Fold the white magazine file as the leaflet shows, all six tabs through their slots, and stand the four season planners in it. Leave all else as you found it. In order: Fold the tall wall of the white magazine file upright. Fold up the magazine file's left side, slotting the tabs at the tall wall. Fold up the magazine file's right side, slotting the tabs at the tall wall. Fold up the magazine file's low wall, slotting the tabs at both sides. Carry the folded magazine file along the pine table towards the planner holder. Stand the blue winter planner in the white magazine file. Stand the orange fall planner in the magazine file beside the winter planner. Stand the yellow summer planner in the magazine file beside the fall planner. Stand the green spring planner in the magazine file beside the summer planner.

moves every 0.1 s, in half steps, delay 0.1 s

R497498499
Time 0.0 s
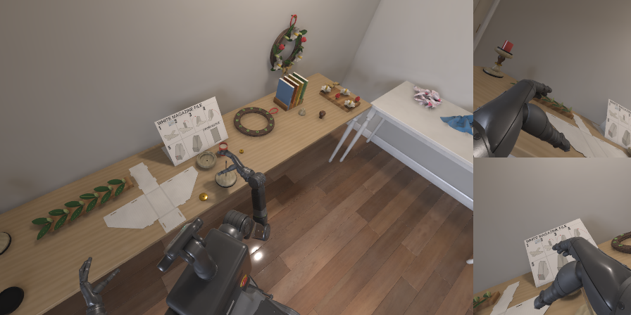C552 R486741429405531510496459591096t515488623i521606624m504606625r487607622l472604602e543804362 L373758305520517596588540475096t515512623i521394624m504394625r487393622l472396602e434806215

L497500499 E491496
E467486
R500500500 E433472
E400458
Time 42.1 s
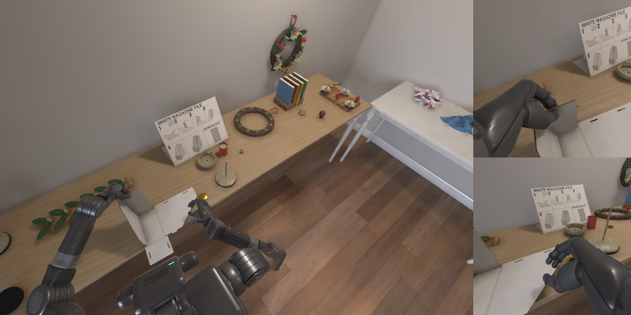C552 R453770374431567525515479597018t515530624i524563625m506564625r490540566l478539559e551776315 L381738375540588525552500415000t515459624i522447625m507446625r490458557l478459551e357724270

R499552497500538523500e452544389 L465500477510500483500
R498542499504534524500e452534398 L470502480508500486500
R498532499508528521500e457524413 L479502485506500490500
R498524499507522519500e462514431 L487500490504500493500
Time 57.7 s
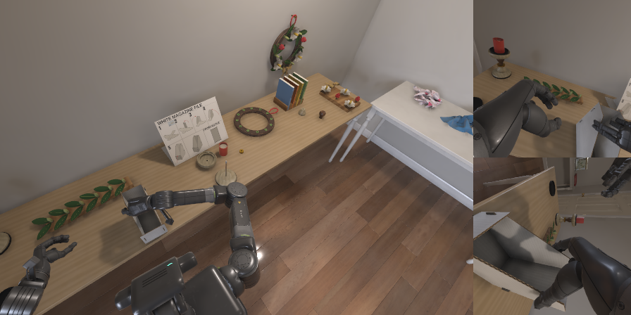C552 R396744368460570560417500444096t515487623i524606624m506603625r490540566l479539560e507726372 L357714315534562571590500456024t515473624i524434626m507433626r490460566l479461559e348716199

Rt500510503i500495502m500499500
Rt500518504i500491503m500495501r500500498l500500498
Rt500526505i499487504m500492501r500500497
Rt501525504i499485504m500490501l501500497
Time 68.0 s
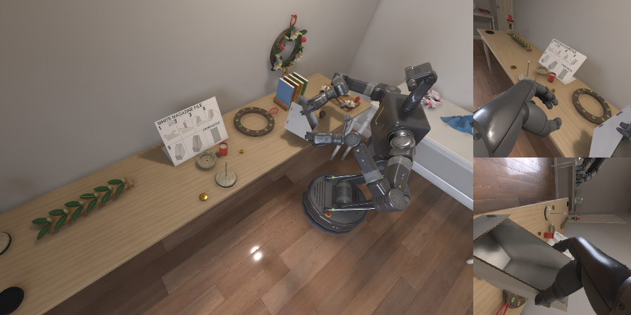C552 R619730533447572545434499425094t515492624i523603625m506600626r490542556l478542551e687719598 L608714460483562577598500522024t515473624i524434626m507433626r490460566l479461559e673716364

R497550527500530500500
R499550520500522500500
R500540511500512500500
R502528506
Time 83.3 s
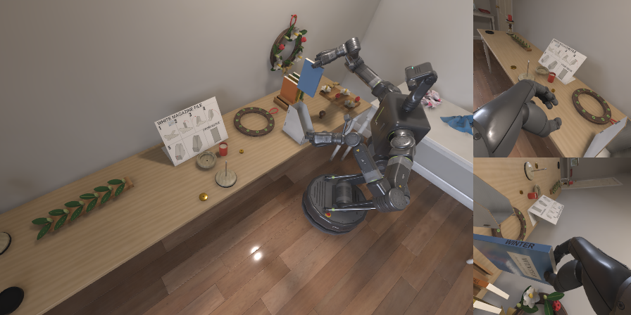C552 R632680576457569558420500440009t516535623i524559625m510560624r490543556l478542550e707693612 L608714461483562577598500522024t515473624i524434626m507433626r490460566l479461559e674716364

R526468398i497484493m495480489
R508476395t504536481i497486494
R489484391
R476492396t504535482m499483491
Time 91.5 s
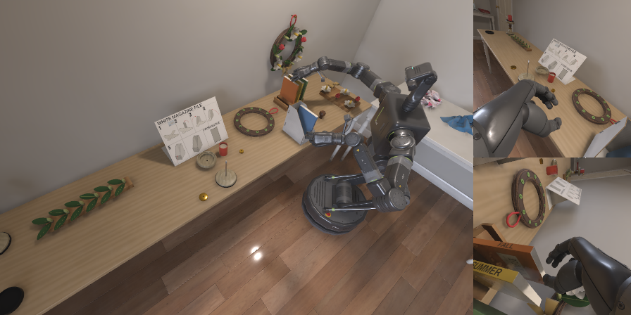C552 R615732623457570557420499440020t515529625i524564625m506565625r490540566l478539560e729711621 L608714461483562577598500522024t515473624i524434626m507433626r490460566l479461559e673716364

R499512503t500497500i500503501m500503501
R497524503
R497530503m500502500
R496526506i500501500
R498524505
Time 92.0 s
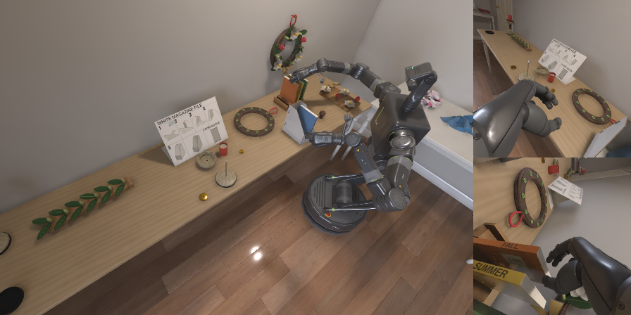C552 R614737624457570557420499440026t515526625i524567626m506567625r490540566l478539560e729713621 L608714461483562577598500522024t515473624i524434626m507433626r490460566l479461559e673716364

R497520503
R498510501
R500504500
hold
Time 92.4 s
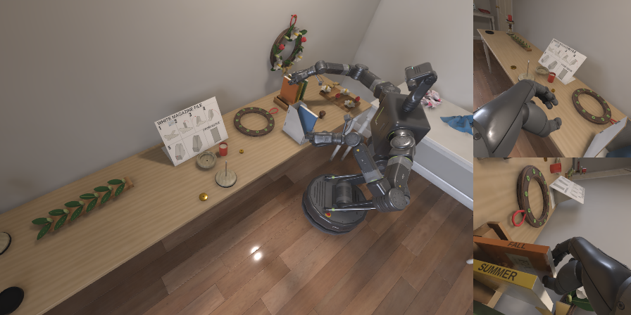C552 R614741624457570557420499440026t515526625i524567626m506567625r490540566l478539560e729714621 L608714461483562577598500522024t515473624i524434626m507433626r490460566l479461559e673716364

hold
hold
R502500499t500506500i500494500m500495500
R503502501t500511500m500490500
Rt500506500i500493500m500490500
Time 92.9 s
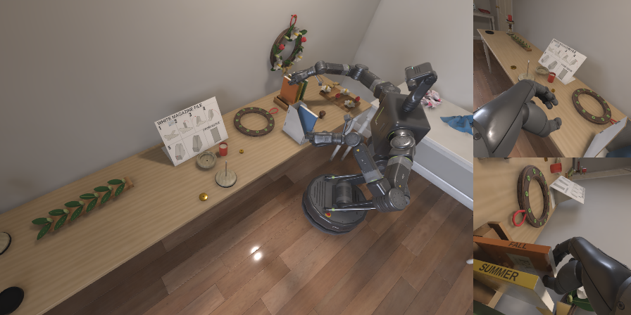C552 R614741625457570557420499440017t515531625i524563626m506563625r490540566l478539560e729714621 L608714461483562577598500522024t515473624i524434626m507433626r490460566l479461559e673716364

Rt500505500i500493500m500495500
Rt501508497i499495498m500497498
Rt503525490i498489495m499491494r500500498l501501498
Rt505536482i497484492m499485491r500500497
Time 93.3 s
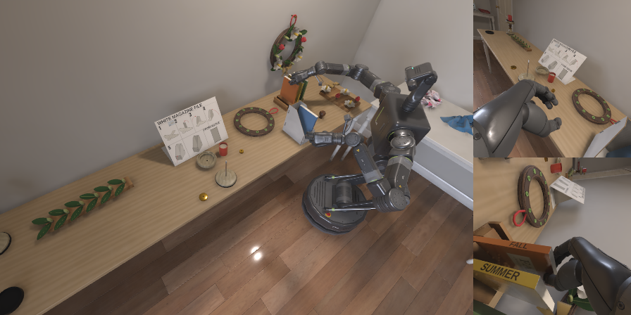C552 R614742625457570557420500440011t515533624i523560625m506560625r490540566l478539559e729714621 L608714461483562577598500522024t515473624i524434626m507433626r490460566l479461559e673716364

R501494497t504533484i497484493m499485492l501501497
R503470497t505536481i497481492m499482491r500500497l501500497
R504442494t505537480m499481490r500500497
R506406493t505536481m500482491l500500498
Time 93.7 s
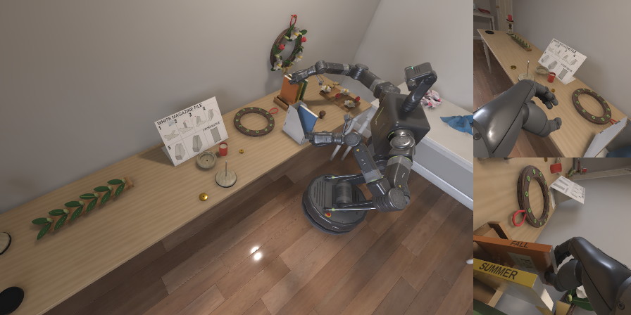C552 R614737625457570557420500440009t515535624i524560625m502560625r490540562l479540556e729713621 L608714461483562577598500522024t515473624i524434626m507433626r490460566l479461559e673716364

R507386491t505535482r500500497l500500498
R507376491e480460497
R507376489t503533484i497482493m502484492r500501497l500501498e474458495
R507376489t502531485i497483493l500501498e474458493
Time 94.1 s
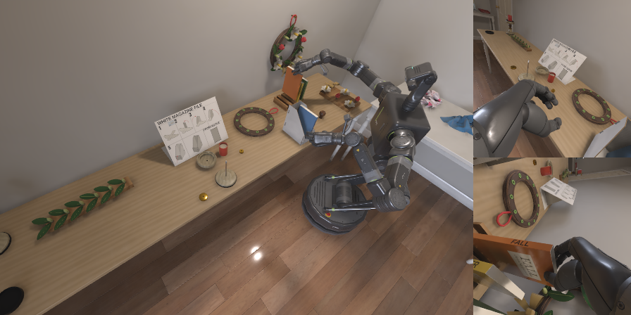C552 R615714623457570557420499440009t516535624i524560625m504560625r490540559l479540554e725706621 L608714461483562577598500522024t515473624i524434626m507433626r490460566l479461559e674716364

R507380485t502530485m501485492r500501498l500501498
R503384469t501529487i496484494m500485493r500501498
R499390451t501528487i496485494m500486493l500501499
R494404427r500501499l500501499
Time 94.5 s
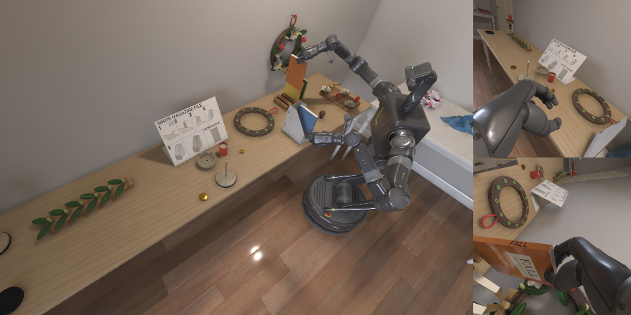C552 R615691617457570557420499440010t516535624i524560625m505560625r490541556l478541552e717697618 L608714461483562577598500522024t515473624i524434626m507433626r490460566l479461559e674716364

R490422410502502499500t501527488r499502499
R486444394e452456469
R485458386
R490470382
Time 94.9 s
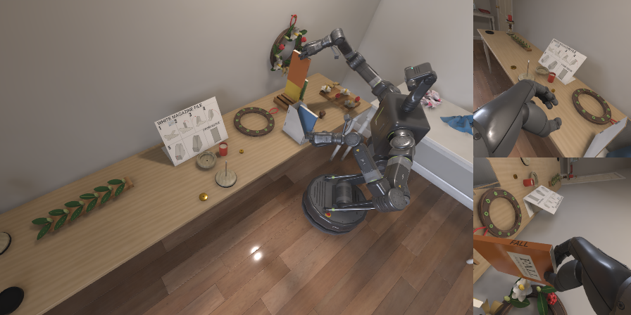C552 R612679598458570558419500441010t516535624i524560625m505560625r490543556l478542551e707689612 L608714461483562577598500522024t515473624i524434626m507433626r490460566l479461559e673717364

R496474380
R503484382
R511486381
R520490382t500528488
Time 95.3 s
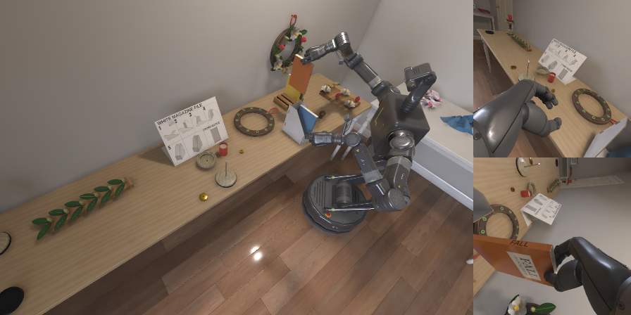C552 R611676576458570558419500441010t516535624i524560625m505560625r490543556l478542551e700684606 L608714461483562577598500522024t515473624i524434626m507433626r490460566l479461559e673717364

R525496384
R532500386e468472459
R535502389e469470456
R536502397e470470454
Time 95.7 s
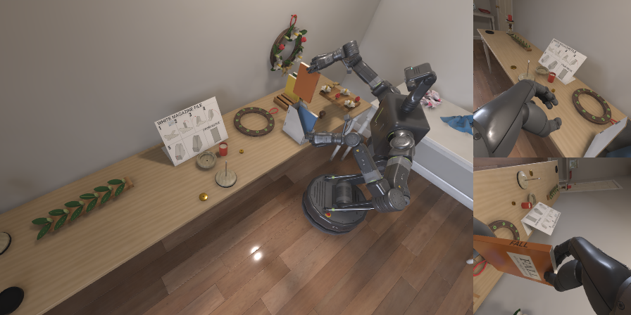C552 R616676552457569558419500441010t515535624i524560625m505560625r490543556l478542551e692679597 L608714461483562577598500522024t515473624i524434626m507433626r490460566l479461559e673716364

R532502407e472474453
R525502431
R519500453
R512496476
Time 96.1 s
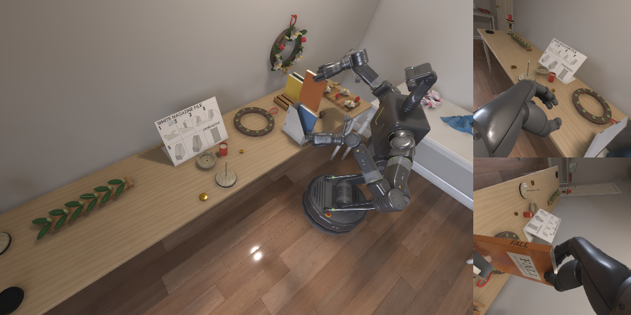C552 R622677534457569558420500441010t515535624i524560625m505560625r490543556l478542551e686674587 L608714460483562577598500522024t515473624i524434626m507433626r490460566l479461559e673716364

hold
hold
hold
hold
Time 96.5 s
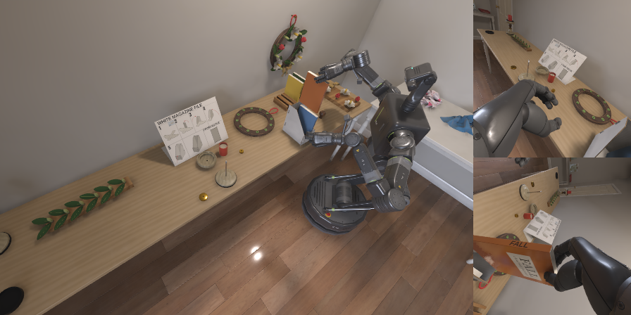C552 R622677533457570558419500441010t515535624i524560625m505560625r490543556l478542551e685673587 L608714461483562577598500522024t515473624i524434626m507433626r490460566l479461559e673716364

hold
hold
R503498503
R506498504
hold
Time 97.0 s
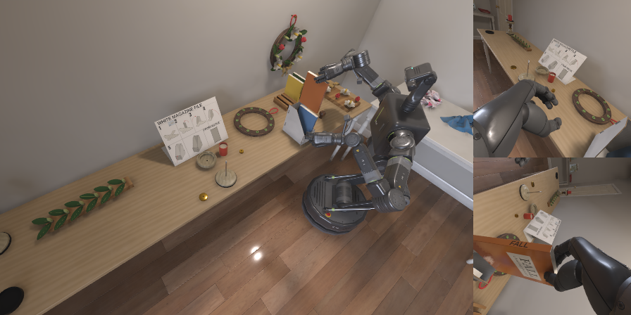C552 R622677533457570558420500441010t515535624i524560625m505560625r490543556l478542551e685673587 L608714460483562577598500522024t515473624i524434626m507433626r490460566l479461559e673716364

Rt500529487
R503496501
hold
R501508504499500503500
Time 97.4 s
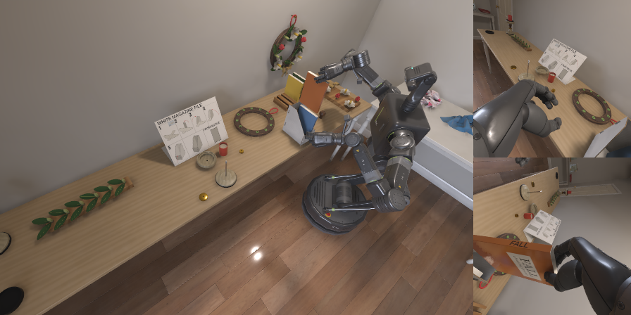C552 R622677533457570558420500441010t515535624i524560625m505560625r490543556l478542551e685673587 L608714461483562577598500522024t515473624i524434626m507433626r490460566l479461559e673716364

R502530510
R502558512501498502500
R502582510
R500598504502498499500
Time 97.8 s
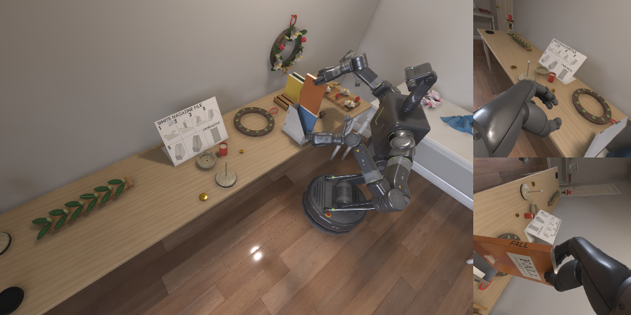C552 R622685534456569558420499440010t515535624i524560625m505560625r490543556l478542551e685680591 L608714460483562577598500522024t515473624i524434626m507433626r490460566l479461559e673716364

R498604501503500497500
R497602499502500495500e495546510
R497602499504500494500t500529487m500485492
R499604498507500491500
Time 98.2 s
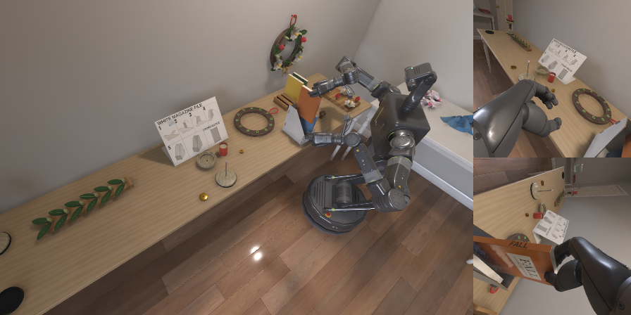C552 R621707534458569559420502440010t515535624i524560625m505560625r490543556l478542551e684690593 L608714460483562577598500522024t515473624i524434626m507433626r490460566l479461559e673716364

R499606496510500488500
R496600495511500483500
R495592493513500482500
R497576493511500485500e482524479
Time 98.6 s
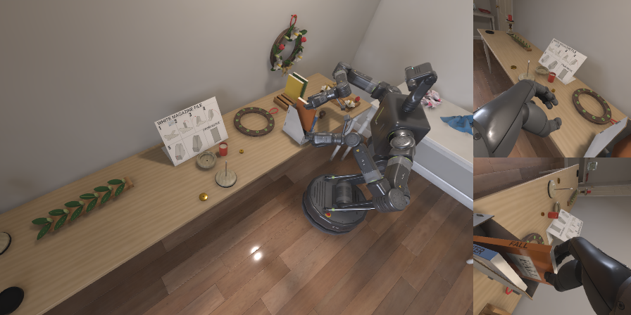C552 R620728534465569563421514440010t515535624i524560625m506560625r490543556l478542551e680700591 L608714460483562577598500522024t515473624i524434626m507433626r490460566l479461559e674716364

R500556496507500491500e488516485
R502538499504500494500
R503524501
R503516501t499530486i497484493
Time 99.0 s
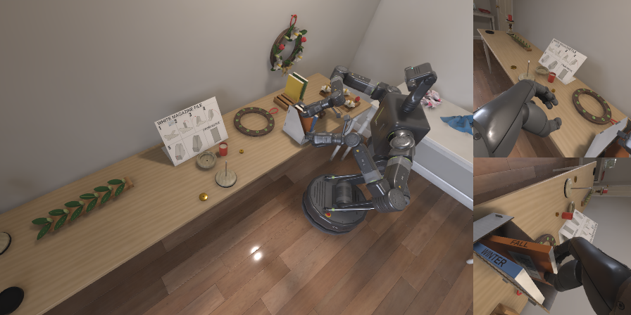C552 R620739533469567567422522441010t515535624i524560625m506559624r490543556l478542551e679702589 L608714460483562577598500522024t515473624i524434626m507433626r490460566l479461559e673716364

R503514501
R503510501
Rt499531485
R504498500t500532485i497483494
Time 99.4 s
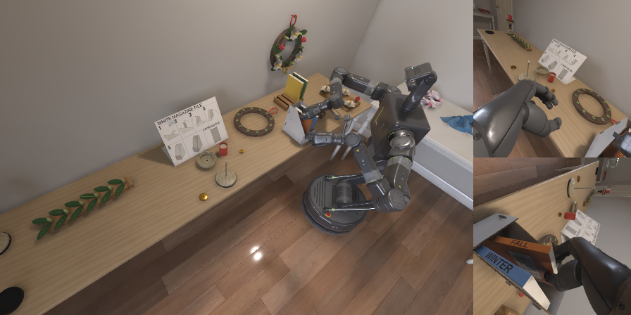C552 R619743533469567567422522441010t515535624i523560625m506559624r490543556l478542551e678704589 L608714461483562577598500522024t515473624i524434626m507433626r490460566l479461559e673716364

Rt500532484i497483493m500485492
R503498501
Rt499525489i498487495m499488495
R500496500t499509498i500496499m498496499
